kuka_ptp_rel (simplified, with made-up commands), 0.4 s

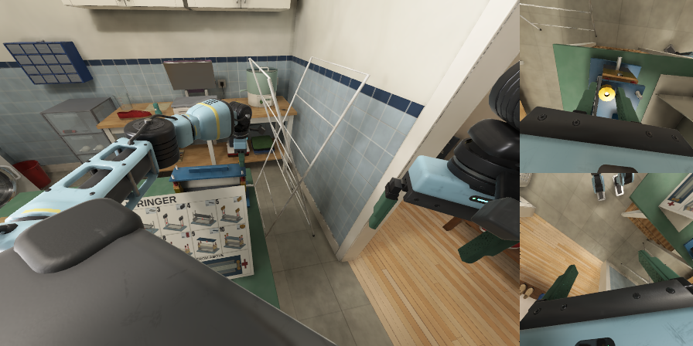R joints 102 29 -62 116 -76 115 -90, 346 -116 1193, 0 0 -100, 0 100 0, 110. L joints 99 34 -96 46 -87 85 -49, 612 382 1000, -1 1 -100, -87 -50 0, 35. Torso joints 505. Base. Head 27 40. Camera 106 39 1440, 68 35 -64, 45 -89 0

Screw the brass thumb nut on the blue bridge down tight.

L: PTP_REL {A1 -0.07, A2 -0.46, A3 0.12, A4 -0.74, A5 -0.12, A6 0.42, A7 44.00}
